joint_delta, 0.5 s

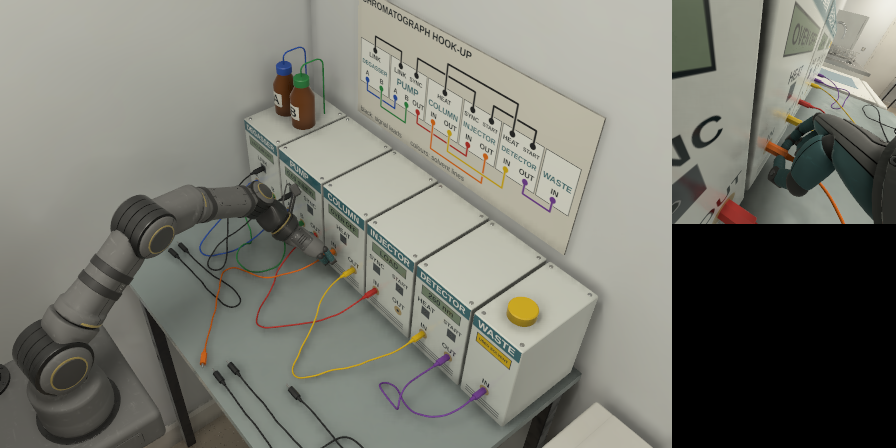R joints -8 49 10 76 115 -57 -30, 646 22 53, 49 2 -87, 4 -100 0, 3, tips 15 28 90, 15 50 92, 6 38 53. Torso joints 536. Base. Camera 20 -854 1163, 44 59 -68, 79 -61 -1

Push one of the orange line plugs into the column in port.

R511484517499527469451509t499493500i499507499m500499505 B500500500
